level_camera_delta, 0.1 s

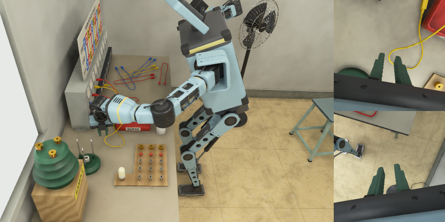R 182 1015 1984, -22 97 -12, -50 0 86, 22. L -264 1044 1058, -2 99 14, 98 -1 22, 22. Base. Camera 1117, 4 64 77, 100 -6 0

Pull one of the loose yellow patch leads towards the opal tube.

R500500500 L500500500499500500500 B500500500
